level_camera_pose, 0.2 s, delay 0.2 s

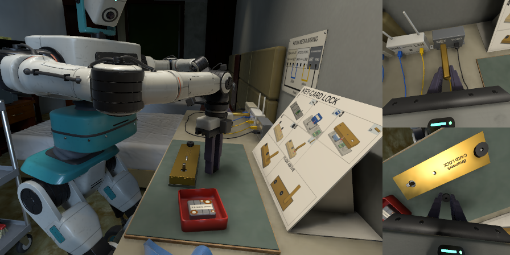R 76 319 614, 0 100 0, 62 0 78, 25. L 185 240 1005, 57 82 -5, -9 0 -100, 21. Base. Camera 344, 1 30 95, 100 -4 0
R519580404500600500562500578025 L546560501557582495491500400021 B500500500

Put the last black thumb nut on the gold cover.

R519573404500600500546500589016 L546560501557582495491500400012
